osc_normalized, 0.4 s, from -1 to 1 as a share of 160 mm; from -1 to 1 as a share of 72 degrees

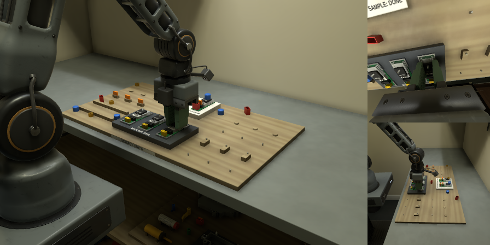R 413 -59 52, 0 0 -100, -5 -100 0, 19. Base. Camera -215 -549 426, 72 54 -43, 59 -81 -2

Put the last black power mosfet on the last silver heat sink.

[0.000, 0.000, 0.003, 0.000, 0.000, 0.000, 0.28, 0.000, 0.000, 0.000]
